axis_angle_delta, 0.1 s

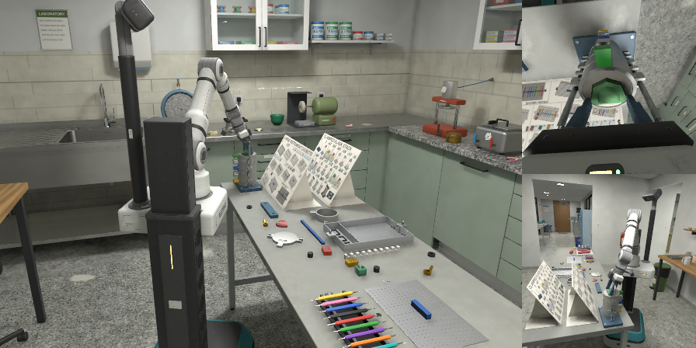R 654 -141 199, 15 -34 -93, 92 39 1, 64. Base. Camera -1371 -449 713, 95 11 -30, 12 -99 0

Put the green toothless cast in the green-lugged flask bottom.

position: 0.1 -0.1 -0.1; rotation: 0.91 0.40 -0.01 1.3; gripper: 5.4
base: 0.0 0.0 0.0
